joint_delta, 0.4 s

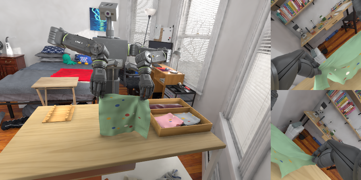R joints 105 22 -108 78 69 -63 63, 663 -86 245, 4 -8 -100, 100 0 4, 0, tips 13 38 103, 19 46 107, 2 42 104, -11 39 102, -23 40 92. L joints 91 30 -90 82 59 -65 60, 661 108 223, 3 -6 -100, -100 -1 -3, 0, tips 13 -31 105, 18 -43 106, 2 -42 106, -11 -38 102, -23 -40 92. Torso joints 732. Base. Camera 1226 -97 499, -89 26 -37, 25 96 8

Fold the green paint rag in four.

R506482520436533493440500t506534476i496473486m503492495r500500500l500500500 L516470518432530501446500t506457471i496526485m503514492r500500500l500500500 B500500500
